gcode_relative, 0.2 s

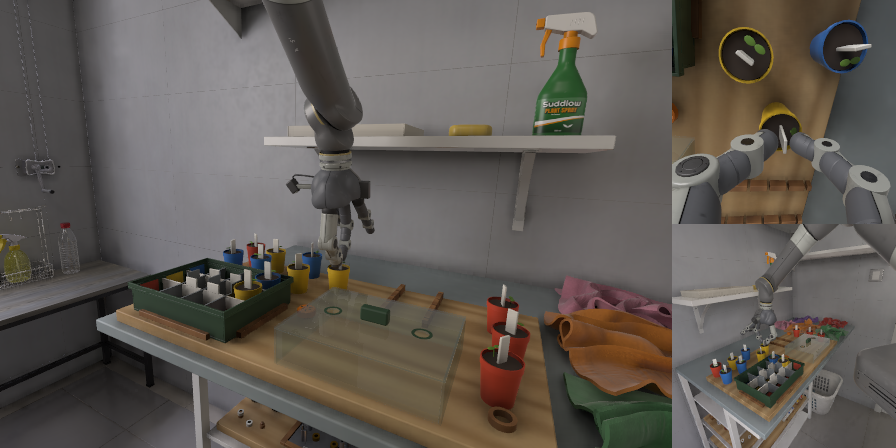R 613 326 103, 12 11 -99, 71 69 16, 10, tips 0 -18 176, 30 125 157, 0 16 178, -30 124 157. Base. Camera 326 -269 294, 42 89 -19, 91 -42 3

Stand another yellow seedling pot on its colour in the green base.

G91 G1 X0.0 Y0.0 Z-0.5 A0.0 B0.0 C0.0 S1.8
M100 (thumb) 0.0 2.4 0.0
M100 (middle) 0.0 -2.5 0.0
